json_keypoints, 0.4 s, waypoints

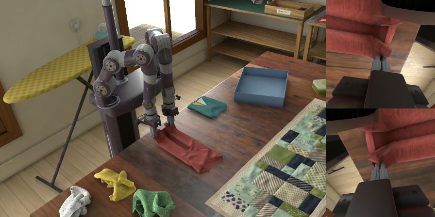R 260 -60 55, 1 1 -100, 100 -7 1, 4. L 267 74 58, 1 0 -100, -100 6 -1, 7. Base. Camera 1376 -995 1214, -61 56 -56, 72 69 -9
{"right": {"points": [258.6, -61.1, 174.6, 247.8, -59.0, 54.5, 271.6, -60.5, 54.7]}, "left": {"points": [266.8, 74.4, 177.9, 254.2, 74.9, 57.8, 280.7, 73.3, 57.9]}, "base": [0.0, 0.0, 0.000]}

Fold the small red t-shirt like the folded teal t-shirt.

{"right": {"points": [280.6, -62.4, 216.0, 268.7, -60.4, 95.9, 294.8, -62.1, 96.1]}, "left": {"points": [289.5, 72.5, 218.6, 277.3, 73.5, 98.5, 303.1, 71.9, 98.7]}, "base": [0.0, -0.1, 0.000]}
